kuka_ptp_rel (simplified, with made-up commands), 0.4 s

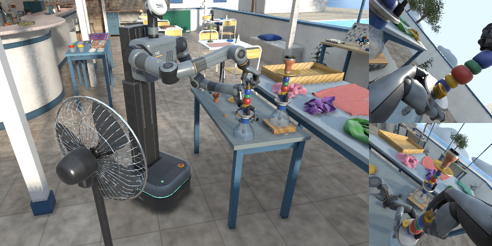R joints 75 29 -53 79 73 -68 11, 656 70 1021, -7 3 -100, 64 77 -2, 24, tips 15 25 123, 25 66 124, 6 64 124, -13 41 64. L joints 16 19 -9 84 91 -40 21, 647 81 843, 7 -99 -9, -99 -8 11, 80, tips 19 -1 126, 29 -105 124, 6 -88 125, -17 -97 121. Torso joints 621. Base. Camera 1142 -1258 1492, -51 73 -45, 83 56 -1

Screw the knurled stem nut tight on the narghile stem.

R: PTP_REL {A1 1.06, A2 -2.83, A3 -6.27, A4 5.65, A5 -24.08, A6 -14.45, A7 52.17}
R: GRIP(8.0)
R: SET_thumb({thumb_x 0.0, thumb_y -0.4, thumb_z 0.5})
R: SET_index({index_x 0.0, index_y -2.1, index_z -0.4})
R: SET_middle({middle_x 0.0, middle_y -1.6, middle_z -0.6})
R: SET_ring({ring_x -0.1, ring_y 0.1, ring_z -3.8})
L: PTP_REL {A1 0.01, A2 -0.03, A3 -0.05, A4 -0.02, A5 -0.06, A6 0.05, A7 0.02}
L: GRIP(64.7)
